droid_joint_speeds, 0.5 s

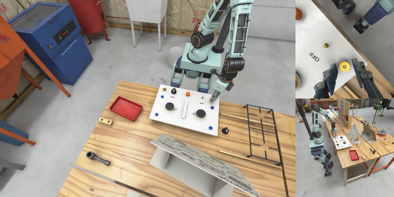R joints -49 13 -24 132 9 37 135, 332 153 948, -1 -1 -100, -89 45 1, 38. Torso joints 371. Base. Camera 934 -41 1717, -52 -22 -82, -31 95 -6

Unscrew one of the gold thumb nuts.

[-0.03, 0.00, -0.04, 0.00, 0.03, 0.00, 0.25, 0.91, 0.000, 0.000, 0.000, 0.000]
